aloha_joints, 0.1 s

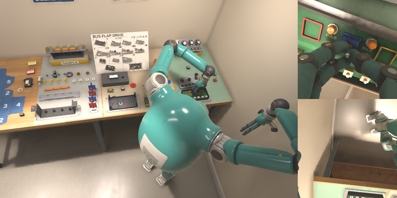R joints 2 132 20 126 -49 75 62, 290 -301 245, 0 0 -100, -93 36 0, 126, tips 0 -75 146, 12 74 147, -12 74 147. L joints 88 53 -82 111 -89 83 60, 384 131 47, -8 6 -100, 96 -28 -9, 0, tips 0 7 145, 12 -7 147, -12 -2 145. Torso joints 485. Base. Camera -530 -185 1217, 43 35 -83, 72 -68 8
[1.535, 0.916, -1.432, 1.944, -1.549, 1.447, 1.052, 0.00, 0.000, 0.007, 0.145, 0.012, -0.007, 0.147, -0.012, -0.002, 0.145, 0.041, 2.310, 0.344, 2.206, -0.852, 1.305, 1.084, 1.00, 0.000, -0.075, 0.146, 0.012, 0.074, 0.147, -0.012, 0.074, 0.147, 0.485, 0.000, 0.000, 0.000]

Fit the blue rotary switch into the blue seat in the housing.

[1.516, 0.907, -1.444, 1.932, -1.570, 1.433, 1.046, 0.00, 0.000, 0.005, 0.144, 0.012, -0.001, 0.145, -0.012, -0.002, 0.145, 0.036, 2.314, 0.347, 2.203, -0.850, 1.303, 1.082, 1.00, 0.000, -0.075, 0.146, 0.012, 0.074, 0.147, -0.012, 0.074, 0.147, 0.484, 0.000, 0.000, 0.000]
